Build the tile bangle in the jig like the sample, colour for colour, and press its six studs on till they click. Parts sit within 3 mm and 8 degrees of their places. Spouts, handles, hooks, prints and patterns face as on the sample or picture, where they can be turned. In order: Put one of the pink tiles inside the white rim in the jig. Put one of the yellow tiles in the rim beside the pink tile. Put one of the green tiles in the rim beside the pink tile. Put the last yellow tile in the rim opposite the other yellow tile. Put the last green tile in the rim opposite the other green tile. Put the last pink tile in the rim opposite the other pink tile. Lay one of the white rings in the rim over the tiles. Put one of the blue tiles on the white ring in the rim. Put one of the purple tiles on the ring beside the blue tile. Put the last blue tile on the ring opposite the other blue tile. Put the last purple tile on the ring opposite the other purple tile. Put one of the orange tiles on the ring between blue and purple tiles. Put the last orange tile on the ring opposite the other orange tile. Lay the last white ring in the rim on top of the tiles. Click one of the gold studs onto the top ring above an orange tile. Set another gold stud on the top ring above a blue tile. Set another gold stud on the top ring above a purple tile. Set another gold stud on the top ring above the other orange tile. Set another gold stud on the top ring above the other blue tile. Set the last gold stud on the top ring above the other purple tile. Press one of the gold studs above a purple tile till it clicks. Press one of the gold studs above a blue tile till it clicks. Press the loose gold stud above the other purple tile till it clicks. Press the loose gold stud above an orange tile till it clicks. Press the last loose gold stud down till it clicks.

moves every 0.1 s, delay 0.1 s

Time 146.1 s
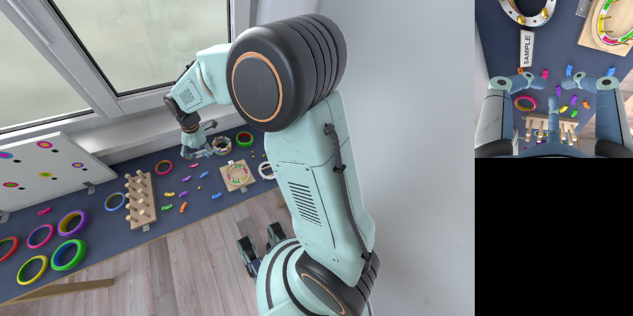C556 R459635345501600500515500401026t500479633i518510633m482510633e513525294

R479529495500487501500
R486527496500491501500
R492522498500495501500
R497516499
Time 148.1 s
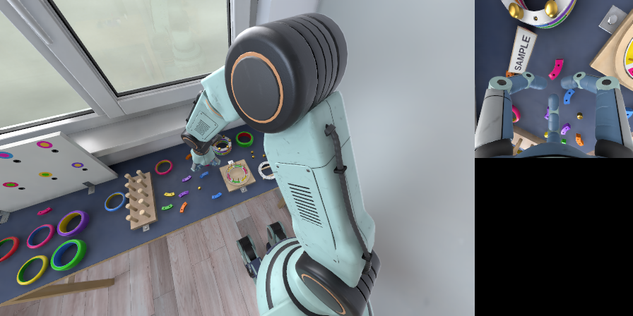C556 R464651345491597521532523408026t500479633i518510633m482510633e513524293

hold
hold
hold
R503505502
R506510504500499500500
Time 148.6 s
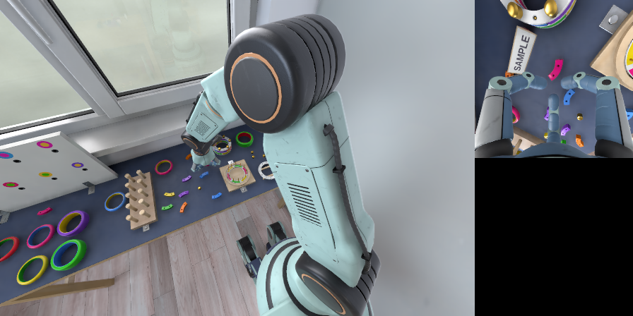C556 R464651345491597521532523408026t500479633i518510633m482510633e512525294

R506514504
R505514504500499499500
R503513503
R501509503
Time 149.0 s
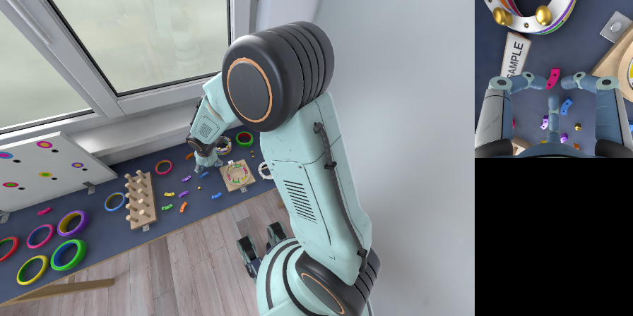C556 R466657347491597521534522408026t500479633i518510633m482510633e511527297

R500505501
hold
hold
hold
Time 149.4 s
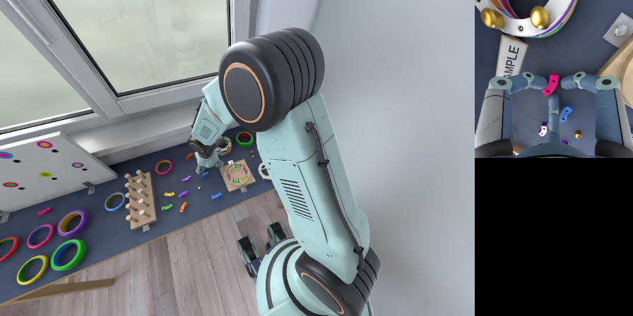C556 R467659347492598521534522409026t500479633i518510633m482510633e510529298

Rt500505500i495498500m505498500
hold
Rt500505500m505498500
Rt500504500i496498500m505497500
Rt500499499i499499499m501499499
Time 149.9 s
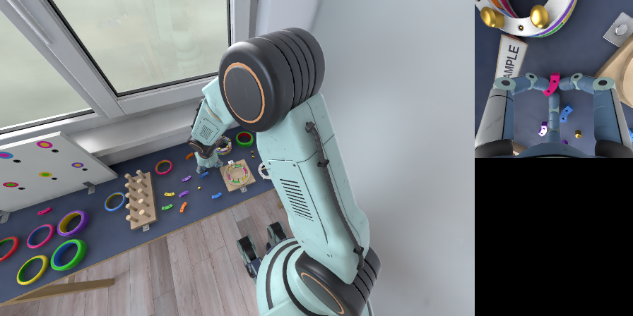C556 R467659347492597521534522409017t500484633i514509633m486509633e510529298

Rt500501498i497497497m503497497
R500501501t500503497i495496496m506496495
Rt500505497i494496496m506496495
Ri495497497
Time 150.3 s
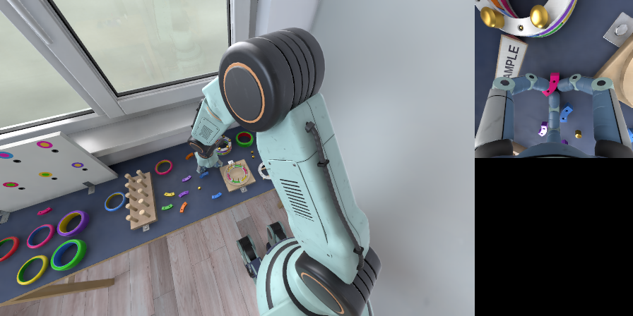C556 R467659347492597521534522408014t500484632i512507632m488508632e510529298

Rt500505498i497496498m503496498
Rt500506497m501495499
Rt500505498m500495500
Ri501496499m498496500
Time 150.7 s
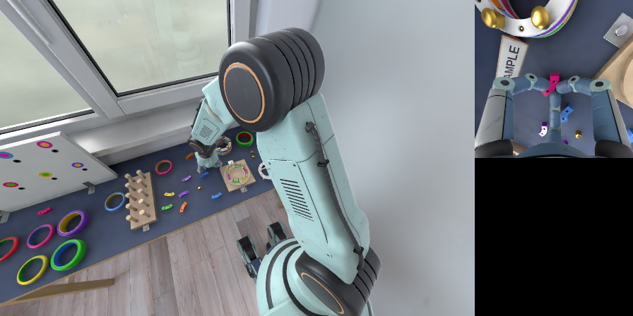C556 R467659347492597521534522408011t500484632i509508631m492508630e510529298

R500497499t500504498i502496500m497496501
R501491498i501496499m498496500
R502483496t500505497i501496499m498496500
R503478495500501500500
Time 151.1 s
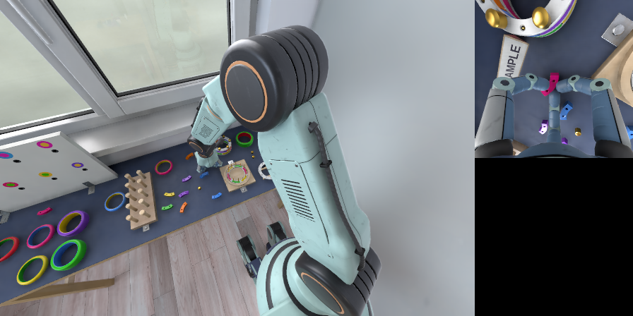C556 R467657347492597521534522408012t500483632i510507631m490507631e511528297

R504475493499504501500i501496499
R506472491498509502500
R510473490496517502500
R514476488494526503500
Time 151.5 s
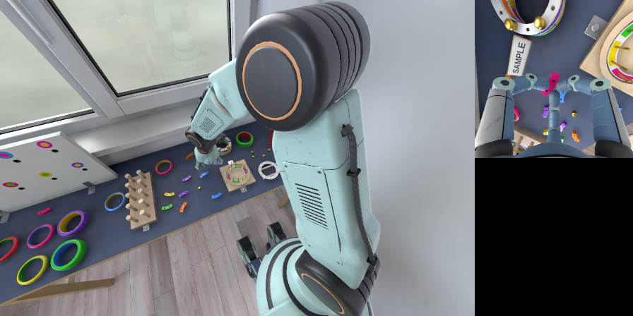C556 R469646344491598520527522406012t500483632i510507631m490507631e517521291

R517483487493533503500t500506496m499496499
R518490487492537503500i500495499m500495499
R519495487492540503500i500494498m500495498
R519499488492541502500
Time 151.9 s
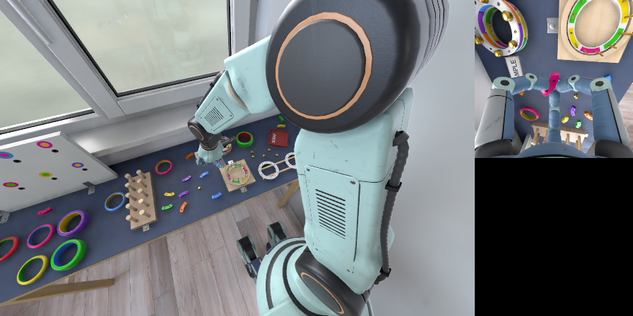C556 R476639338494599514480513403012t500483632i510507631m490507631e523516285

R519500488492541501500
R518501489493540500500m499495499
R517503490494537499500
R515506490495533499500
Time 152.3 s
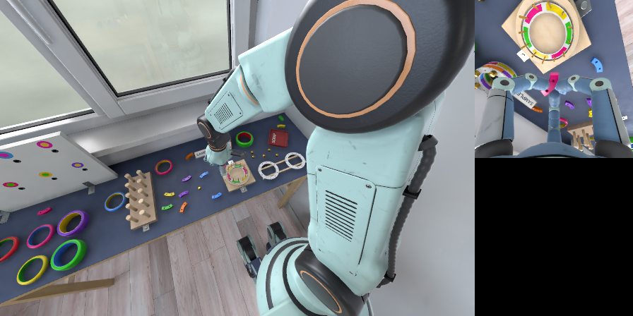C556 R484638332497600506427502431012t500483632i510507631m490507631e526514283

R511509492496525499500
R507510496498515499500
R503509499499507499500
hold
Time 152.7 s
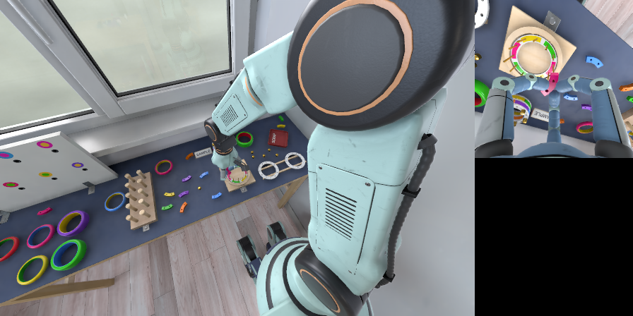C556 R489642329499600501407500463012t500483632i510507631m490507631e527514284

R500501500
hold
hold
hold
R500500500499499497500t500507495
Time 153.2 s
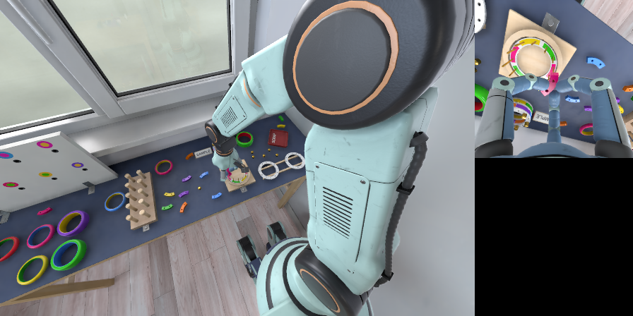C556 R489643329500600500406500465012t500483632i510507631m490507631e526515285

R499501500498496492500
R499503500498496492500
R499504501499498496500
R500505500
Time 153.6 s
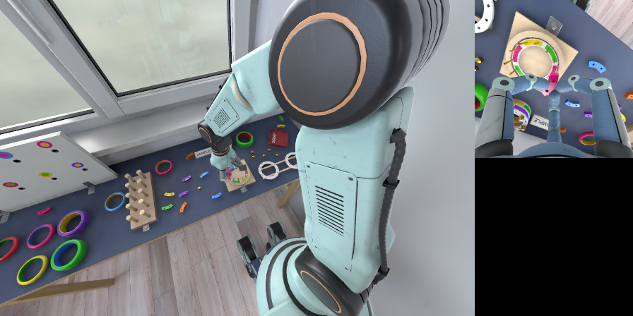C556 R490644329509600498408507461012t500483632i510507631m490507631e523516287

R500505500
R500506500
R500506500
R500505500
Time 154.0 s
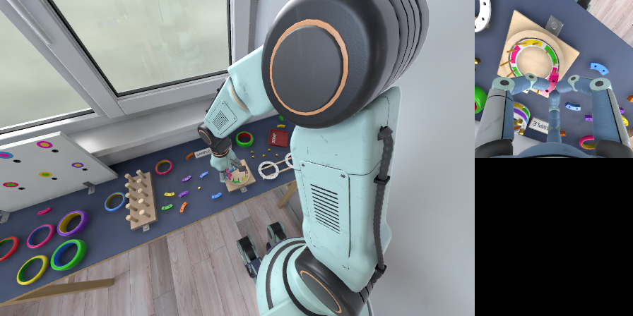C556 R489646329509600498408508461012t500483632i510507631m490507631e522518288

R501505500
R501505500
R500505500
R500506500
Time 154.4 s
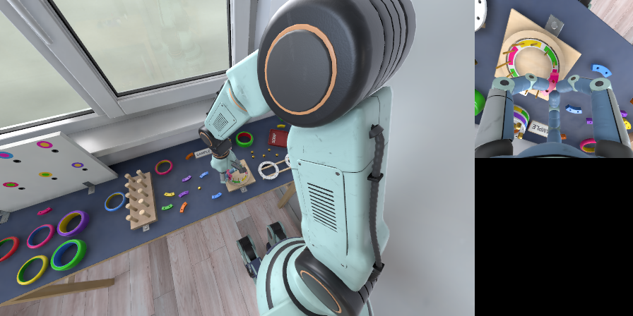C556 R490648329509600498408507461012t500483632i510507631m490507631e521519290

R500506500
R500505500
R500505500
R500505500
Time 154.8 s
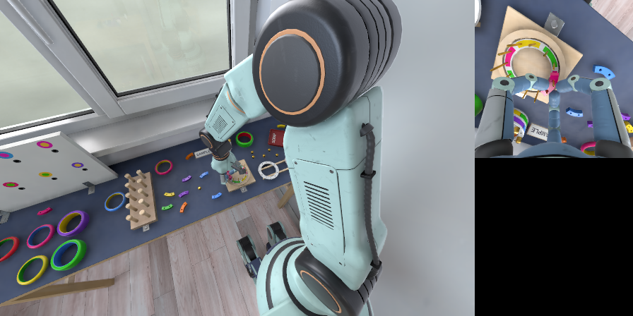C556 R489651329509600498408508461012t500483632i510507631m490507631e520520291

R500506500
R501506500
R501505500
R500504500
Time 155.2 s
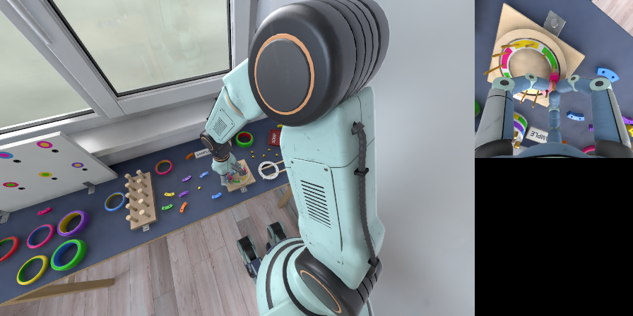C556 R490653329509600498408507461012t500483632i510507631m490507631e519521292

hold
hold
hold
Rt500504498i500498500m500498500
R500499500t500501500i499500500m501500500
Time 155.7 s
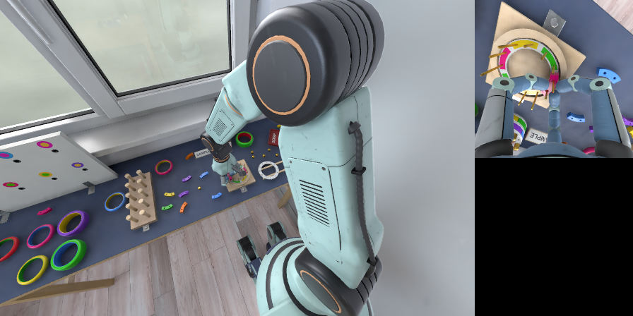C556 R490654329509600498408507461012t500483632i510507631m490507631e518521293

Rt500498500i502501500m498501500
R500498500t500495500i504502500m496502500
R500493500t500494500i505502500m495502500
R500487500t500498500i505503501m494503501
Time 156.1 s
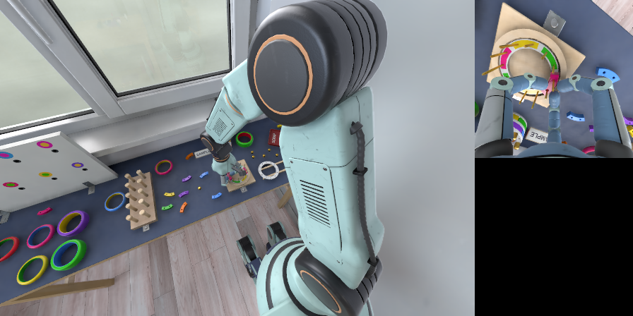C556 R490653329509600498408507461017t500480632i512508631m488508631e519521292

R499480499500499500500i504502501
R495475498499497500500i503501501m497501501
R484478494499490501500
R471485490499483502500m499500500
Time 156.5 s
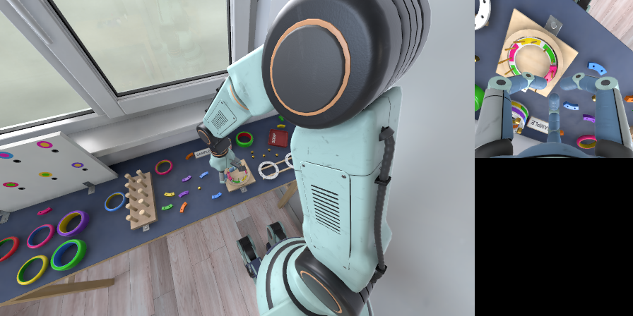C556 R488644328509600498410507458024t500479632i517510632m483510632e522518288

R463492487498478502500
R458496486498474502500
R456498485499472503500
R453500483499471503500
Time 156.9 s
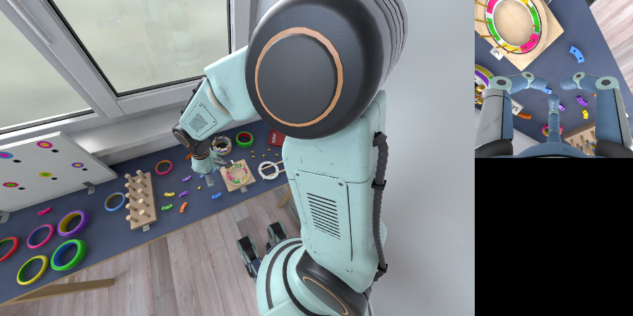C556 R471641323507600498430504429025t500479632i517510632m482510632e518518286

R452500482499471503500
R452501483499471503500
R454502484499472503500
R457505485499473503500
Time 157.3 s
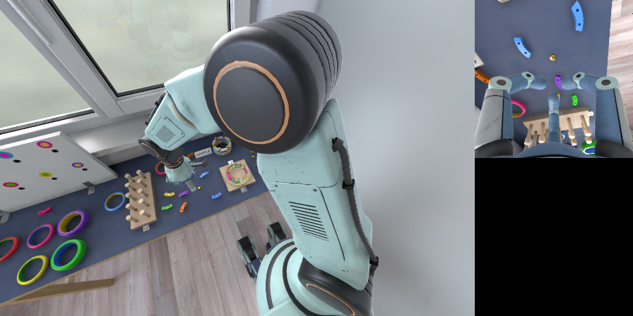C556 R450641316504600500467501406025t500479632i517510632m482510632e508522285

R461509486499476503500
R466514488500479502500
R474519491500484502500
R483522494500490502500
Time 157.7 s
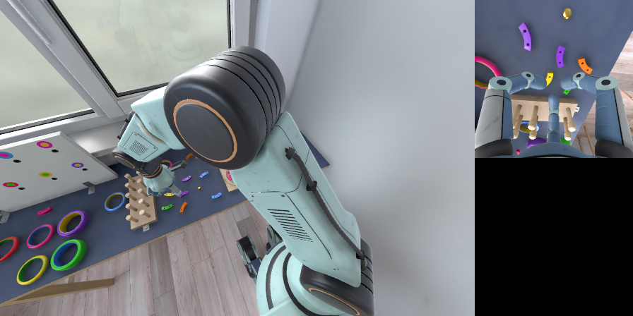C556 R434646310502600500501500400025t500479632i517510632m482510632e498529284

R492519497500495501500
R497513499500498501500
R499507500
hold
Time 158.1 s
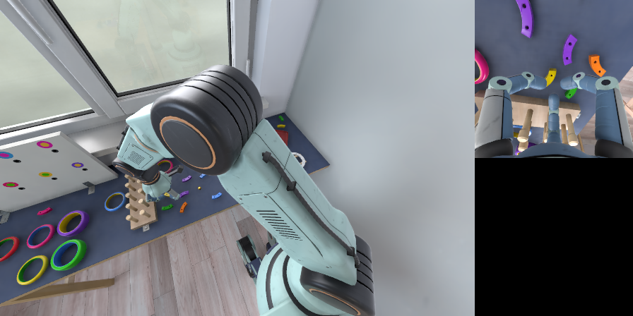C556 R430653309500600500509500400025t500479632i517510632m482510632e492534285

hold
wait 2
R500504501
R500508502
R499511502
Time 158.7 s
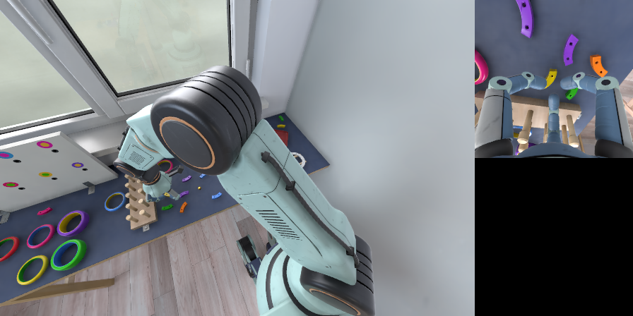C556 R430654309500600500509500400025t500479632i517510632m482510632e491534286

R499511501
R500509500
R500507500
hold
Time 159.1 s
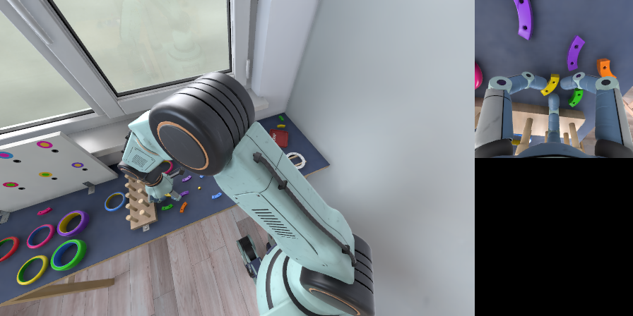C556 R430658309500600500509500400025t500479632i517510632m482510632e490537287

hold
hold
Rt500505500i496498500m504498500
hold
Rt500505500i496498500m504498500
